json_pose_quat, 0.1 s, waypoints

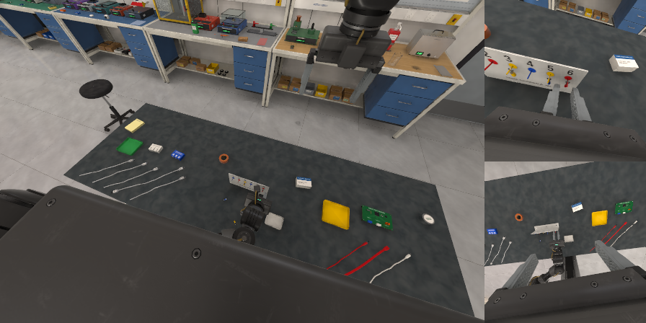R 522 -80 573, 0 0 -100, 0 -100 0, 110. L 438 15 65, 76 -7 -64, -9 -100 0, 22. Camera 119 20 806, 53 16 -83, 28 -96 0
{"right": {"position": [0.522, -0.080, 0.573], "rotation": [0.000, 1.000, 0.000, 0.000], "gripper": 0.110}, "left": {"position": [0.438, 0.015, 0.065], "rotation": [0.018, 0.905, -0.041, 0.422], "gripper": 0.022}}

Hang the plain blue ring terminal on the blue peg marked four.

{"right": {"position": [0.520, -0.080, 0.573]}, "left": {"position": [0.432, 0.016, 0.064], "rotation": [0.019, 0.905, -0.045, 0.423]}}
